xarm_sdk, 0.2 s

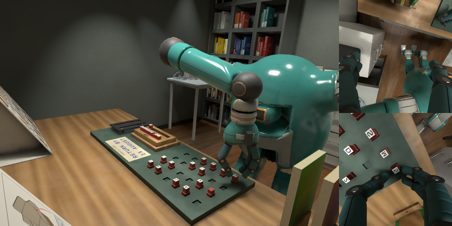R 458 29 55, -6 0 -100, -74 67 5, 23, tips 0 -20 146, 12 20 147, -12 19 146. L 329 277 322, 0 -1 -100, -1 -100 1, 126, tips 0 75 145, 12 -74 147, -12 -74 147. Base. Camera 1002 219 376, -75 -60 -29, -63 77 4
right.set_servo_cartesian([457.6, 29.2, 55.3, 177.4, -2.0, -132.0])
right.set_gripper_position(154)
right.move_thumb(0.0, -20.4, 145.6)
right.move_index(11.5, 19.7, 146.7)
right.move_middle(-11.5, 19.2, 146.3)
left.set_servo_cartesian([328.6, 277.0, 321.7, 179.5, 0.0, -0.5])
left.set_gripper_position(850)
left.move_thumb(0.0, 75.1, 145.4)
left.move_index(11.5, -74.0, 146.5)
left.move_middle(-11.5, -74.1, 146.5)
base.move(0.0, 0.0, 0.0)

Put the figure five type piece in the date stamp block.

right.set_servo_cartesian([456.7, 28.8, 42.3, 177.4, -2.0, -131.9])
right.set_gripper_position(93)
right.move_thumb(0.0, -16.1, 145.6)
right.move_index(11.5, 15.3, 146.7)
right.move_middle(-11.5, 15.5, 147.1)
left.set_servo_cartesian([329.1, 277.2, 321.6, 179.5, 0.0, -0.5])
